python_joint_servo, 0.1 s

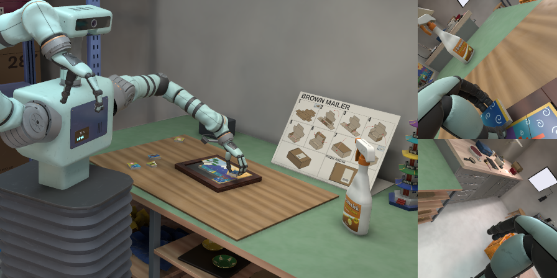R joints 28 134 3 96 155 -90 42, 364 -392 535, 0 0 -100, 100 0 0, 81, tips 13 -10 103, 18 89 104, 3 90 105. L joints -20 85 -2 101 100 -30 -7, 378 504 68, 9 -2 -100, -97 22 -9, 32, tips 13 -17 104, 17 -62 105, 4 -62 105. Torso joints 315. Base. Camera 1137 -1366 874, -40 86 -32, 90 44 5
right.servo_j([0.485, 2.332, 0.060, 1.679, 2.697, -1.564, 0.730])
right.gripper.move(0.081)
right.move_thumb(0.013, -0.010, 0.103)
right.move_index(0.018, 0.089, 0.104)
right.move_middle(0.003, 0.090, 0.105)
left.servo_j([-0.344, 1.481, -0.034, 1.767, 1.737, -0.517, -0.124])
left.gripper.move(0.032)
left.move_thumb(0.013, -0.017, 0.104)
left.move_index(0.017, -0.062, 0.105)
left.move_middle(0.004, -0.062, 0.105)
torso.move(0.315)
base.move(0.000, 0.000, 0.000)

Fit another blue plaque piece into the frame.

right.servo_j([0.486, 2.332, 0.060, 1.680, 2.697, -1.564, 0.731])
left.servo_j([-0.617, 1.339, 0.224, 1.843, 1.943, -0.547, -0.500])
left.gripper.move(0.017)
left.move_thumb(0.014, -0.027, 0.102)
left.move_index(0.018, -0.055, 0.104)
left.move_middle(0.004, -0.059, 0.104)
